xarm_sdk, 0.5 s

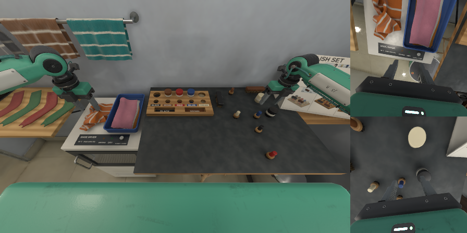R 579 -503 945, 0 0 -100, 1 -100 0, 64. L 477 381 1010, 0 0 -100, 0 -100 0, 58. Base. Head 0 52. Camera 129 0 1393, 61 0 -79, 0 -100 0
right.set_servo_cartesian([579.0, -502.7, 945.2, -179.8, 0.1, 0.3])
right.set_gripper_position(493)
left.set_servo_cartesian([477.2, 380.9, 1009.5, -179.8, 0.1, 0.1])
left.set_gripper_position(445)
base.move(0.0, 0.0, 0.0)
head.move(0.1, 51.9)

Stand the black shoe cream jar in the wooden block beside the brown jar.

right.set_servo_cartesian([564.6, -554.8, 934.0, -180.0, 0.1, 0.2])
left.set_servo_cartesian([477.2, 380.8, 1009.5, -179.8, 0.1, 0.1])
